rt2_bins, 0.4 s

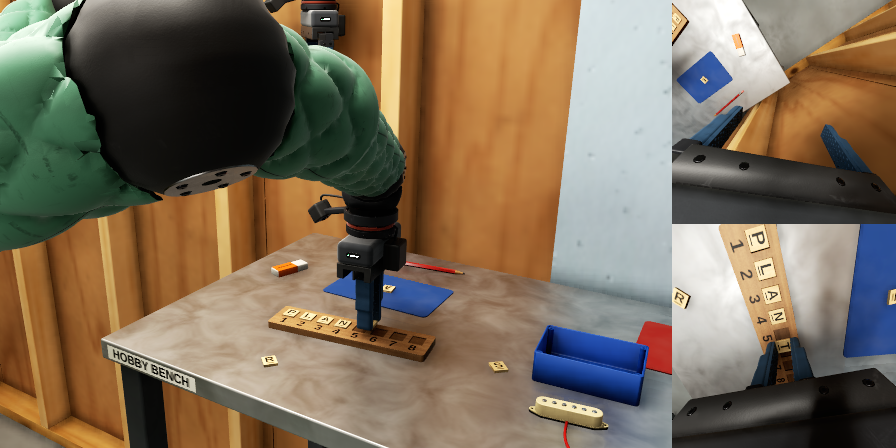R 789 22 32, 0 0 -100, 61 79 0, 19. L 809 444 299, 0 0 -100, 0 100 0, 110. Camera 565 -759 434, 21 92 -32, 97 -22 0

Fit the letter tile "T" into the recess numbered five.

0 123 133 125 128 128 128 255 128 128 128 128 128 128 0
